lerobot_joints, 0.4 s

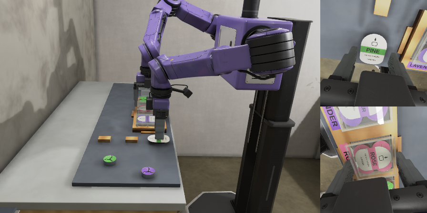R joints 116 4 54 97 -45 -66 6, 435 28 65, 0 0 -100, 100 -4 0, 84. L joints 110 68 56 125 -68 -86 77, 407 260 54, 0 0 -100, -5 -100 0, 63. Torso joints 738. Base. Camera 494 1081 454, -10 -93 -36, -100 9 4
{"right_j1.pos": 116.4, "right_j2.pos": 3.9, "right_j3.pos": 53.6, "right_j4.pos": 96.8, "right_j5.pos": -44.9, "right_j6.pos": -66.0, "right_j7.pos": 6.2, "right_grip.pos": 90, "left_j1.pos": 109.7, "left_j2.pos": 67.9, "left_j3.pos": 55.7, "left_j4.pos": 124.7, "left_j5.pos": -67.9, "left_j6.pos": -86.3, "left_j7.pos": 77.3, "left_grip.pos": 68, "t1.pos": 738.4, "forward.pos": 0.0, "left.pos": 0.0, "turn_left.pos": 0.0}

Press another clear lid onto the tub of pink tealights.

{"right_j1.pos": 116.0, "right_j2.pos": 3.7, "right_j3.pos": 53.2, "right_j4.pos": 96.4, "right_j5.pos": -45.3, "right_j6.pos": -65.5, "right_j7.pos": 6.4, "right_grip.pos": 81, "left_j1.pos": 109.7, "left_j2.pos": 67.9, "left_j3.pos": 55.7, "left_j4.pos": 124.7, "left_j5.pos": -67.9, "left_j6.pos": -86.3, "left_j7.pos": 77.2, "left_grip.pos": 68, "t1.pos": 738.4, "forward.pos": 0.0, "left.pos": 0.0, "turn_left.pos": 0.0}
